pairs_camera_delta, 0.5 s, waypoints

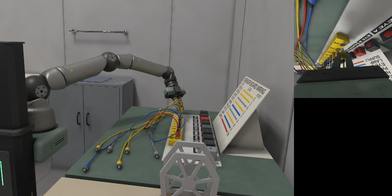R 177 54 1373, 27 88 -40, 90 -8 43, 14. Base. Camera 413, 3 -98 -21

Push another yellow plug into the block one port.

position x=+0 y=+14 z=+3 grip=-14 | base forward=+0 left=+0 turn_left=+0.0
